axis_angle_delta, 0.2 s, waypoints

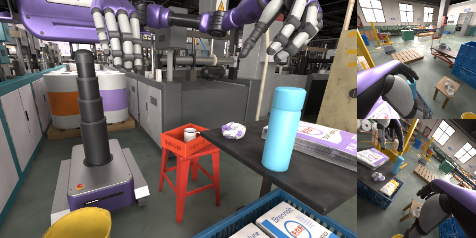R 650 129 983, 0 0 -100, 100 0 0, 168, tips 26 -18 216, 37 182 218, 7 183 219, -22 184 213, -49 181 180. L 918 463 1026, -15 -53 -83, -97 25 2, 122, tips 26 -8 218, 41 -156 220, 11 -156 219, -17 -70 115, -37 -68 105. Camera 1311 -7 993, -84 44 -31, 45 89 2

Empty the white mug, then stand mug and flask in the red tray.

right position: 0.0 0.1 0.0
left position: 8.8 -1.9 5.0; rotation: -0.06 -0.20 0.98 6.8; gripper: 12.3; thumb: 0.0 0.0 0.0; index: 0.0 0.0 0.0; middle: 0.0 0.0 0.0; ring: 0.0 0.0 0.0; little: 0.0 0.0 -0.1
